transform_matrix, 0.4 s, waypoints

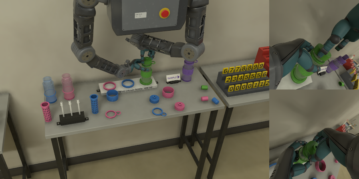R 328 -120 198, -2 -3 -100, 53 -85 1, 53, tips 15 12 124, 24 80 125, 6 80 125, -10 43 55. L 328 -117 146, -12 -94 -31, -99 12 0, 60, tips 15 -9 125, 24 -84 125, 6 -85 126, -10 -43 56. Base. Camera -1210 346 1213, 76 -19 -62, -23 -97 1
right matrix: 0.848 0.529 -0.024 0.328 0.528 -0.849 -0.028 -0.120 -0.035 0.011 -0.999 0.198; gripper: 0.053; thumb: 0.015 0.012 0.124; index: 0.024 0.080 0.125; middle: 0.006 0.080 0.125; ring: -0.010 0.043 0.055
left matrix: -0.035 -0.992 -0.118 0.328 -0.307 0.123 -0.944 -0.117 0.951 0.004 -0.308 0.146; gripper: 0.060; thumb: 0.015 -0.009 0.125; index: 0.024 -0.084 0.125; middle: 0.006 -0.085 0.126; ring: -0.010 -0.043 0.056
base: 0.000 0.000 0.000

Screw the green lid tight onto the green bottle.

right matrix: 0.973 0.227 -0.038 0.327 0.227 -0.974 -0.015 -0.119 -0.040 0.006 -0.999 0.197; gripper: 0.039; thumb: 0.016 0.029 0.122; index: 0.023 0.072 0.124; middle: 0.006 0.072 0.123
left matrix: -0.034 -0.992 -0.118 0.328 -0.307 0.122 -0.944 -0.117 0.951 0.004 -0.309 0.146; gripper: 0.045; thumb: 0.017 -0.050 0.115; index: 0.022 -0.063 0.123; middle: 0.006 -0.063 0.120
